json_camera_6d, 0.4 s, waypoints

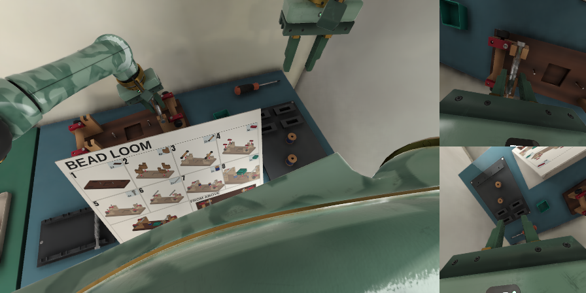R 165 -172 405, 2 51 86, -100 2 1, 36. L -205 -131 630, 18 38 91, -89 46 -1, 26. Base. Head -23 63. Camera 598, 0 -45 -89
{"right": {"position": [0.165, -0.172, 0.405], "rotation": [0.010, 0.862, -0.506, -1.000, 0.021, 0.015], "gripper": 0.036}, "left": {"position": [-0.205, -0.131, 0.630], "rotation": [0.422, 0.804, -0.418, -0.888, 0.460, -0.011], "gripper": 0.026}, "base": [0.000, 0.000, 0.000], "head": [-0.399, 1.100]}

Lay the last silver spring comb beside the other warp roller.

{"right": {"position": [0.165, -0.172, 0.404], "rotation": [0.010, 0.863, -0.506, -1.000, 0.021, 0.015], "gripper": 0.036}, "left": {"position": [-0.217, -0.141, 0.601], "rotation": [0.424, 0.803, -0.419, -0.887, 0.461, -0.013], "gripper": 0.026}, "base": [0.000, 0.000, 0.000], "head": [-0.399, 1.100]}
